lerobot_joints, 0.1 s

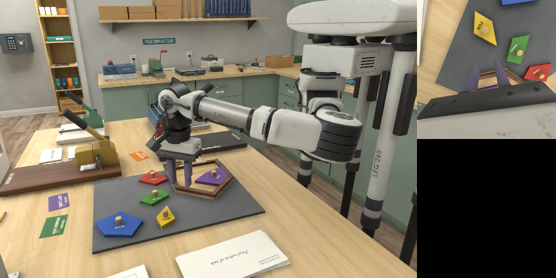R joints -56 93 81 109 83 97 83, 710 13 89, -1 -1 -100, 69 -73 0, 34. Torso joints 637. Base. Camera 912 679 477, -37 -86 -36, -92 40 -2
{"j1.pos": -56.1, "j2.pos": 93.4, "j3.pos": 81.2, "j4.pos": 108.7, "j5.pos": 83.5, "j6.pos": 97.1, "j7.pos": 83.5, "grip.pos": 31, "t1.pos": 636.6, "forward.pos": 0.0, "left.pos": 0.0, "turn_left.pos": 0.0}

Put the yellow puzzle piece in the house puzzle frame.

{"j1.pos": -54.1, "j2.pos": 92.8, "j3.pos": 82.7, "j4.pos": 99.4, "j5.pos": 86.1, "j6.pos": 96.8, "j7.pos": 100.4, "grip.pos": 31, "t1.pos": 636.6, "forward.pos": -0.1, "left.pos": 0.1, "turn_left.pos": 0.0}
